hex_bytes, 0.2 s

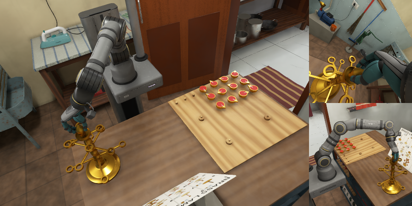R -335 546 438, 0 100 -1, -99 0 -11, 27, tips 15 16 105, 18 55 105, 3 56 105. Base. Camera 830, -9 71 70, 99 12 0

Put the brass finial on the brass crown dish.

8037EF7FB80A7F82D298B8027EB7FA80080E7FF80080F800800800800
